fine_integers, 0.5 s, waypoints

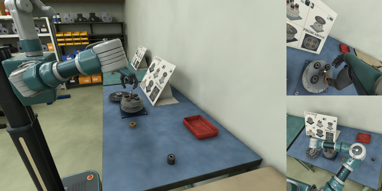R 481 -14 172, 1 0 -100, 88 -47 0, 42, tips 15 19 124, 24 75 125, 6 75 125, -10 40 66, -22 39 59. Base. Camera 310 -816 480, 28 87 -41, 95 -32 -3
48131,-1412,17200,-26959,-16119,-114,4159,1510,1853,12423,2367,7505,12550,604,7520,12543,-987,4026,6601,-2157,3940,5934,0,0,0

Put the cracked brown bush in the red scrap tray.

46392,-2870,10294,-28368,-13481,-47,4171,1510,1953,12423,2367,7405,12550,601,7503,12538,-1010,4003,6665,-2118,3972,5946,-7,-8,0
